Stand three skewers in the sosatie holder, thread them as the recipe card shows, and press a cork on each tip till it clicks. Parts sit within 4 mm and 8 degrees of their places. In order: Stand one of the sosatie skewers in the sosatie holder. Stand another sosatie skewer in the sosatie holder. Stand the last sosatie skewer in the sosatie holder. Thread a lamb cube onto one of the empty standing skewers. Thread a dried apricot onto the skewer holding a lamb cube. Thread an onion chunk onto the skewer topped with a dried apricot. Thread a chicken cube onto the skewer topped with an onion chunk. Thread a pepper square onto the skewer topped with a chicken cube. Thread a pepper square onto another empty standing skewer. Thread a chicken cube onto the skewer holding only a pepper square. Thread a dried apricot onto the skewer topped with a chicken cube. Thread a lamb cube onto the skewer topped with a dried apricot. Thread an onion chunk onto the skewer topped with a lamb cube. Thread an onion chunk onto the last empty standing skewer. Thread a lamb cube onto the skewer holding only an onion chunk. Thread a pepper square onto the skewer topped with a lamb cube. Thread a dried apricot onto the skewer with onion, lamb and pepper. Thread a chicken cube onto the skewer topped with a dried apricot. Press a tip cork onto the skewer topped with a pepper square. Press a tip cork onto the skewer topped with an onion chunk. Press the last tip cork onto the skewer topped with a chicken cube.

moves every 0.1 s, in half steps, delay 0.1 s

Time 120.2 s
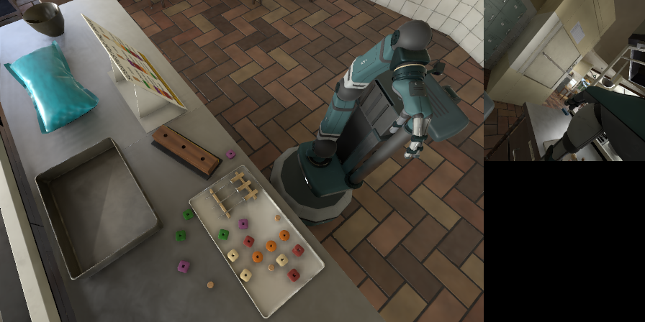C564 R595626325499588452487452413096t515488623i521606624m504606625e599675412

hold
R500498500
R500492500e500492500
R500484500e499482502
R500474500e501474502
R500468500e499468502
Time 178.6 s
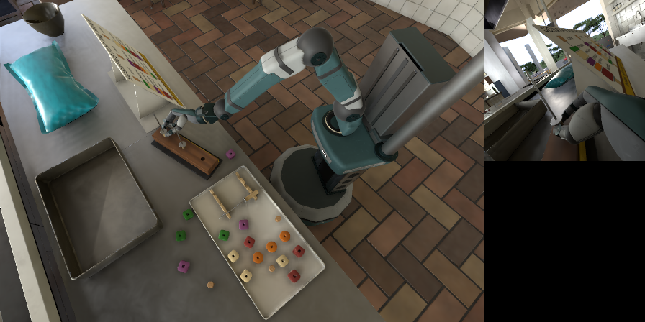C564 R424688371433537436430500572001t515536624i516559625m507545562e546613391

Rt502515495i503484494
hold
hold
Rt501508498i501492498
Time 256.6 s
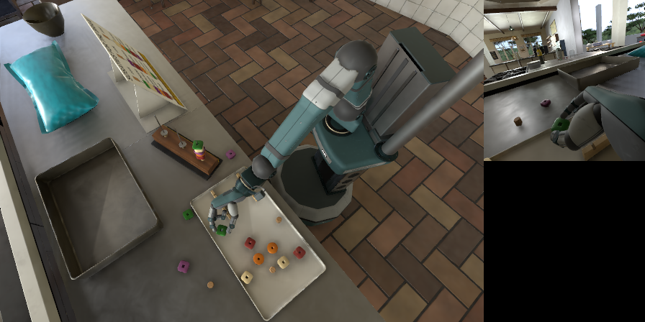C564 R479686286490561422401500512016t515526624i516569625m506544567e568605371

R462438579500516500500
R459438582500516500500t500505499i500495499
R458438584502516501500
R458438584502516501500t500506499i500493499
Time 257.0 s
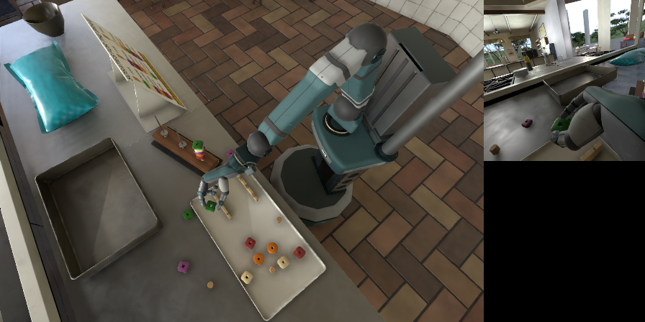C564 R470673303481561423403500524016t515526624i515569625m506544567e573600380

R458440584500518500500t501508499m500501499
R457442588500518500500t501509498i501491498m500501498
R457446590500518500500t501510498i502490498m500501497
R456452592500518500500i502489497
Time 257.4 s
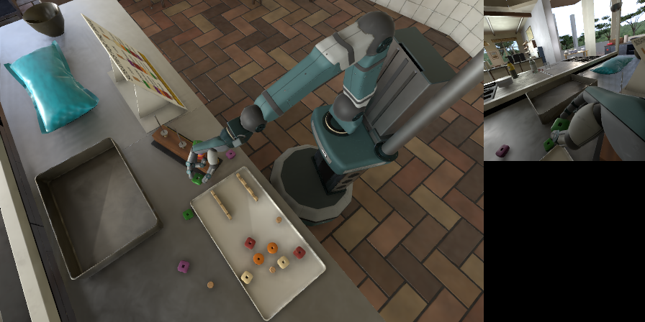C564 R461661321472561426407500536015t515526624i515568625m506545565e578598386

R453462595500520500500
R450468598500520500500m500500499
R452478601500520500500t501511498
R452486599502520501500
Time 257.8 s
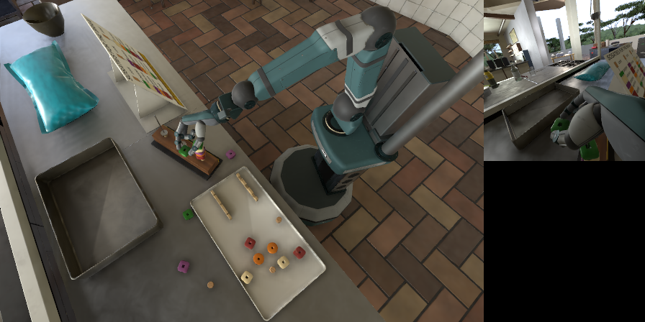C564 R452654338463561430412500547015t515526624i516568625m506545563e579598389

R457496588502518501500
R463502575500514500500
R475506553500510500500
R484506535500506500500t501507498i500493499
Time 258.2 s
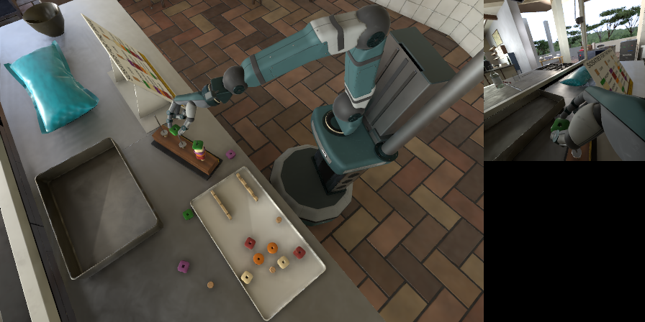C564 R444654355455562435418501557015t515526625i516568625m506545563e576599391

R493502519t501505499i500496500m500500501
R497500512500502500500i500496499m500500502
R498500506m500499503
Rt500504499
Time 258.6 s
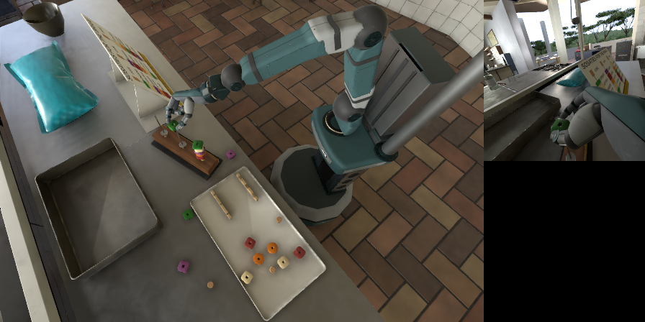C564 R443654358454562436419501559016t515526625i515569626m506545564e575599391

hold
hold
hold
R500508500
R500514500
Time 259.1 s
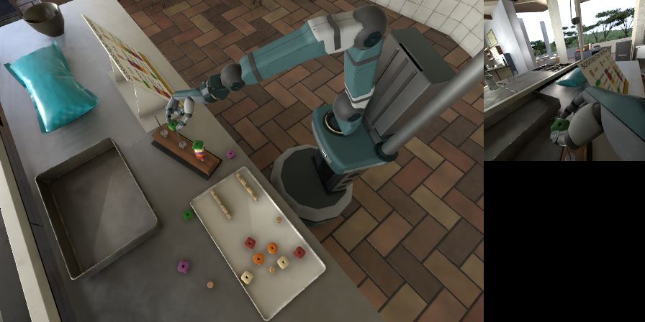C564 R442655358454562436419500559016t515526624i515569625m506544566e574599391

R500520500
R500522500
R500526500
R500530500
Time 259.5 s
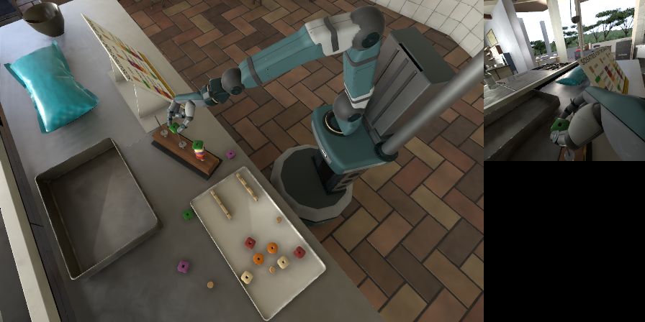C564 R442659358454562436419500559016t515526624i515569625m506544566e573599391

R500540500
R500550500
R500560500
R500564500
